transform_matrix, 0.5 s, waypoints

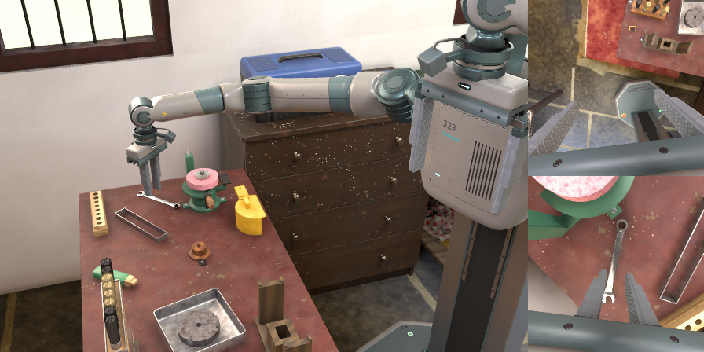R 526 -782 44, 0 0 -100, 92 39 0, 31. L 501 201 546, 0 0 -100, 0 -100 0, 128. Base. Camera 1123 571 972, -51 -68 -52, -79 61 -1
right matrix: -0.393 0.919 0.000 0.526 0.919 0.393 0.000 -0.782 0.000 0.000 -1.000 0.044; gripper: 0.031
left matrix: 1.000 0.000 -0.002 0.501 0.000 -1.000 0.001 0.201 -0.002 -0.001 -1.000 0.546; gripper: 0.128
base: 0.000 0.000 0.000

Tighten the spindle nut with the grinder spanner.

right matrix: -0.378 0.926 -0.001 0.524 0.926 0.378 -0.002 -0.785 -0.002 -0.002 -1.000 0.031
left matrix: 1.000 0.000 -0.001 0.501 0.000 -1.000 0.000 0.202 -0.001 0.000 -1.000 0.546
